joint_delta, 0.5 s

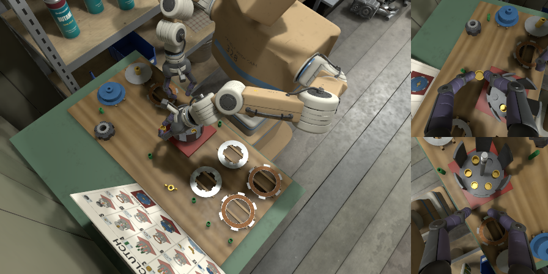R joints 144 14 -107 106 -57 34 -140, 379 -60 128, 12 23 -97, 88 -47 0, 30, tips 0 -24 146, 0 23 146. L joints 133 16 -112 87 -40 24 -154, 515 11 152, 29 -54 -79, -89 -46 -1, 14, tips 0 15 146, 0 -15 146. Torso joints 293. Base. Camera 731 404 970, -32 -30 -90, -72 70 2

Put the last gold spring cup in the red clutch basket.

R500499499498500500499501t500500500i500500500 L504615510699504435501486t500493498i500510496 B500500500
